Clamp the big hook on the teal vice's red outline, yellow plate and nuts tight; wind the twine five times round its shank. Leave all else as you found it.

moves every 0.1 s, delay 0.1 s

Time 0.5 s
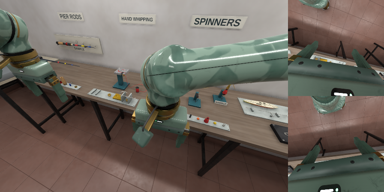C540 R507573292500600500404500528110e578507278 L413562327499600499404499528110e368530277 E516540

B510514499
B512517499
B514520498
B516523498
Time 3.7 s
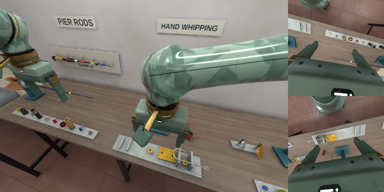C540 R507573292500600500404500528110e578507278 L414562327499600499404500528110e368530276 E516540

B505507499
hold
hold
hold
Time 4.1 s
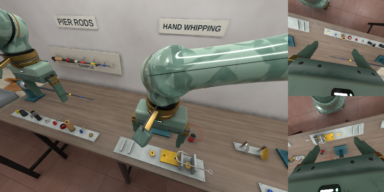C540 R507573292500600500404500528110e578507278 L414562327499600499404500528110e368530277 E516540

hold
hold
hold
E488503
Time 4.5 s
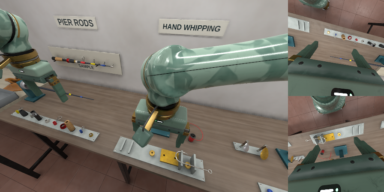C540 R507573292500600500404500528110e578507278 L413562327499600499404500528110e368530277 E516540

E462508
E433514
E415517
E418517
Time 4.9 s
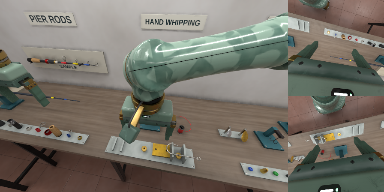C542 R496573294500600500401500511110e568506292 L398561313499600499401500512110e362530255 E506542

E442512
hold
hold
hold
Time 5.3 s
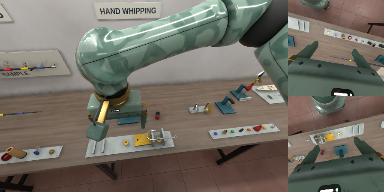C545 R481572292500600500401500487110e551505308 L381560287500600499401500487110e359529223 E492545

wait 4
R500500500
R498500502501499502500
R495499504502498504500
R492499506503497505500e501500500
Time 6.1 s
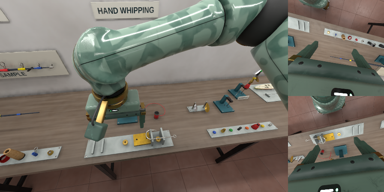C545 R480572293499600501401499486110e551506309 L381560286500600499401500487110e360529222 E492545

R490499509504496507500e503497499
R487498511506495509500e506498500
R484497513507493511500e506501501
R481495515508491513500e506502501
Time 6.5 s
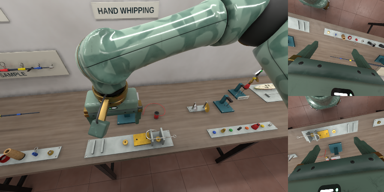C545 R476571296489599506403490480110e552506309 L381561286500600499401500487110e360529222 E492545

R478492517510490514500e509500501
R476489518512488516500e509501501
R475485518514486517500e509502501
R474482518516483518500e511502501
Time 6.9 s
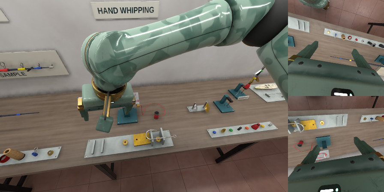C545 R467568303468593517410475463110e555506309 L381560286500600499401500487110e360529222 E492545

R472477516518481519500e511502501
R473472513520479519500e513502501
R474468509523477519500e513503501
R476466504525475518500e513503501
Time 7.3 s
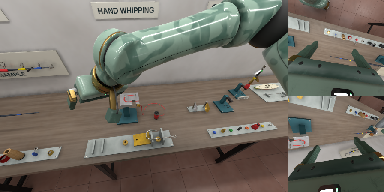C545 R455559310439575525432468434110e559507309 L381561286500600499401500487110e360529222 E492545

R479463498528473518500e513502500
R483461491531471518500e513503500
R489463483533470517500e515506501
R494466476535469516500e515504500
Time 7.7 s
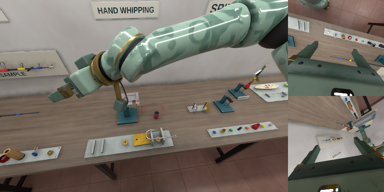C545 R446544310414547521471489405110e565507309 L381560286500600499401500487110e360529222 E492545

R500471469537468515500e514505500
R506478464539468513500e515505500
R513486460540468512500
R520496458540467511500
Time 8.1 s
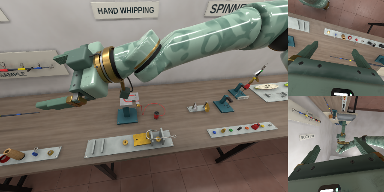C545 R446532298403522496513540409110e571508309 L381561286500600499401500487110e360529222 E492545

R526506459540467509500e515505499
R531516462541467507500e515505499
R535525466541467506500e514506499
R539532473540468504500e514504498
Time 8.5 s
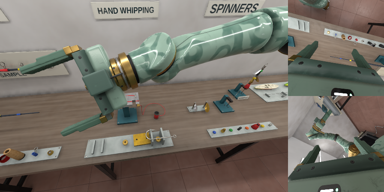C545 R456534281410523462538584461110e577510308 L381561286500600499401500487110e360529222 E492545

R541537481538469502500e513504498
R543541489537470499500e512503498
R544543498535471497500e511503498
R545543505534472496500e511503498
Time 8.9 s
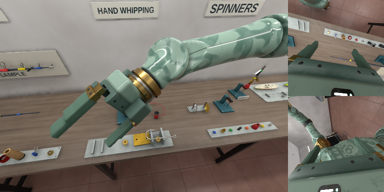C545 R473549272431547445537588530110e583512307 L381561286500600499401500487110e360529222 E492545

R544540512531474494500e510502498
R542537518529476493500e509502498
R541533522527478491500e509502497 Le500500501
R539528525525480490500e508501498
